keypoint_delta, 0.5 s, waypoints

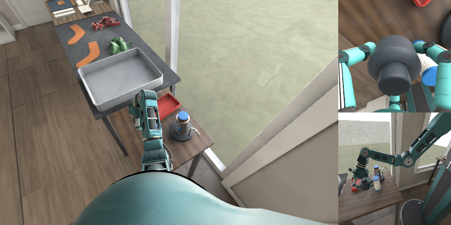R -147 735 461, 0 100 -1, 82 -1 -57, 75, tips 0 -45 152, 39 23 152, -40 23 152. Base. Head -14 55. Camera 875, 0 82 57, 100 0 0

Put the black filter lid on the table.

R480603498518499502482500503t500527493i468480487m532481488 B500500500
